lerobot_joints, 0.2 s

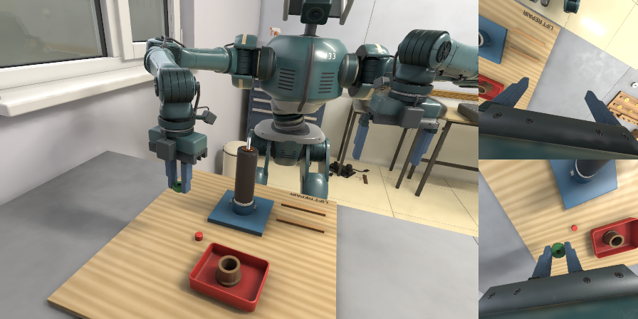R joints 97 41 -100 69 -83 87 -131, 569 -297 141, 0 0 -100, 37 93 0, 25. L joints 103 29 -91 84 -79 97 -125, 510 132 230, 0 0 -100, 0 100 0, 110. Torso joints 342. Base. Camera 1045 -143 456, -89 -6 -45, -10 99 7
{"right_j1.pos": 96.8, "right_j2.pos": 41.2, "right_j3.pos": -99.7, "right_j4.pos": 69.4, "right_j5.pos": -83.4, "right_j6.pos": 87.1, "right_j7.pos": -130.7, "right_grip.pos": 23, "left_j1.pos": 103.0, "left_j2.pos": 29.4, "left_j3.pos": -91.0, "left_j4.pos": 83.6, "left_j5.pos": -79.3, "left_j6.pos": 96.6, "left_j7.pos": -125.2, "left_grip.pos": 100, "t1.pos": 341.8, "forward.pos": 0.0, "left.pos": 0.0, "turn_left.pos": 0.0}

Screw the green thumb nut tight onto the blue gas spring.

{"right_j1.pos": 100.3, "right_j2.pos": 41.1, "right_j3.pos": -98.0, "right_j4.pos": 71.9, "right_j5.pos": -82.3, "right_j6.pos": 91.5, "right_j7.pos": -137.6, "right_grip.pos": 1, "left_j1.pos": 103.0, "left_j2.pos": 29.4, "left_j3.pos": -91.0, "left_j4.pos": 83.6, "left_j5.pos": -79.3, "left_j6.pos": 96.6, "left_j7.pos": -125.2, "left_grip.pos": 100, "t1.pos": 341.8, "forward.pos": -0.2, "left.pos": -0.1, "turn_left.pos": 0.0}
